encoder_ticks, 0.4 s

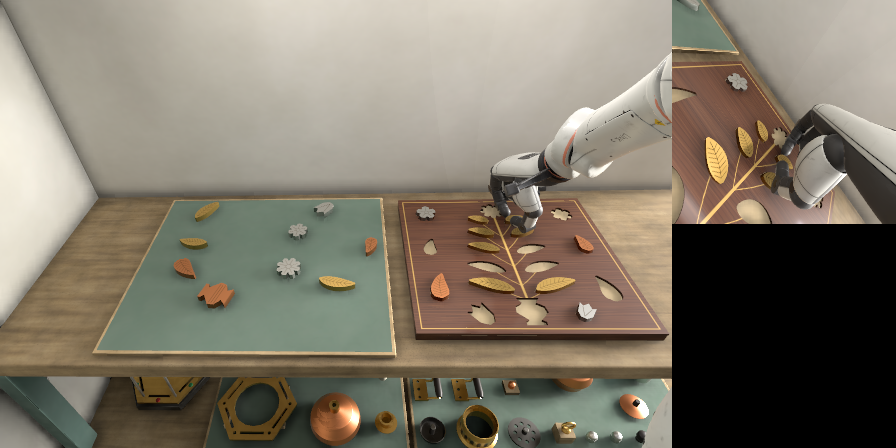R joints 2 25 104 31 21 -70, 713 26 21, 7 -15 -99, 88 47 -1, 4, tips 24 48 155, 26 82 158, 9 64 89, -15 61 80, -32 59 73. Torso joints 377. Base. Camera -35 213 605, 74 19 -65, 22 -97 -4
2069,2328,3236,2402,2283,1248,4,24,48,155,26,82,158,9,64,89,-15,61,80,-32,59,73,377,0,0,2048

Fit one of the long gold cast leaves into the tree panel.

2069,2284,3255,2357,2307,1283,10,24,44,155,25,88,157,9,63,97,-14,58,89,-31,58,78,377,0,0,2048
